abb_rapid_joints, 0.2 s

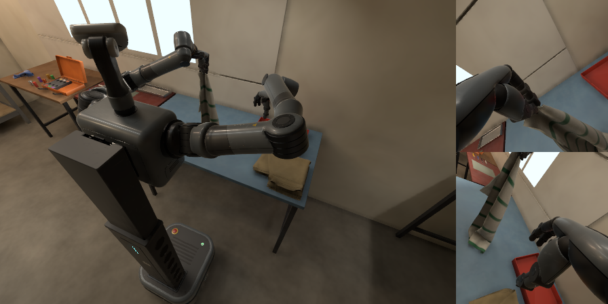R joints 54 115 -51 121 133 -40 -30, 517 -323 423, 13 12 -98, 72 67 18, 72, tips 17 3 123, 28 91 124, 6 91 124, -17 91 121. L joints 71 39 -43 111 41 -100 65, 606 23 514, 17 -1 -98, -98 3 -17, 0, tips 13 -39 123, 23 -47 124, 6 -50 126, -13 -48 121. Torso joints 786. Base. Camera -324 -508 965, 66 28 -70, 40 -92 1
T_ROB_R: MoveAbsJ [54.1,114.6,-50.7,120.9,132.9,-40.0,-29.6], vmax, fine, tool0;
T_ROB_R: g_MoveTo 72.2;
T_ROB_R: Set_thumb [16.7,2.6,123.4];
T_ROB_R: Set_index [27.6,91.2,124.3];
T_ROB_R: Set_middle [5.6,91.3,124.5];
T_ROB_R: Set_ring [-16.5,91.0,120.7];
T_ROB_L: MoveAbsJ [71.0,38.5,-43.3,111.0,41.2,-100.1,65.1], vmax, fine, tool0;
T_ROB_L: g_MoveTo 0.0;
T_ROB_L: Set_thumb [13.5,-39.0,123.3];
T_ROB_L: Set_index [23.4,-46.7,123.7];
T_ROB_L: Set_middle [5.6,-50.4,125.9];
T_ROB_L: Set_ring [-12.6,-48.0,121.4];
Set_torso [785.5];
Set_base [0.0,0.0,0.0];

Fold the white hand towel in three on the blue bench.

T_ROB_R: g_MoveTo 72.3;
T_ROB_R: Set_thumb [16.8,2.3,123.3];
T_ROB_R: Set_index [27.6,91.4,124.3];
T_ROB_R: Set_middle [5.6,91.5,124.5];
T_ROB_R: Set_ring [-16.7,91.2,120.7];
T_ROB_L: MoveAbsJ [71.0,38.6,-43.3,111.0,41.2,-100.1,65.0], vmax, fine, tool0;
T_ROB_L: g_MoveTo 0.1;
T_ROB_L: Set_thumb [20.5,-68.4,109.6];
T_ROB_L: Set_index [21.7,-30.8,115.7];
T_ROB_L: Set_middle [5.6,-38.8,119.7];
T_ROB_L: Set_ring [-12.2,-47.9,121.4];
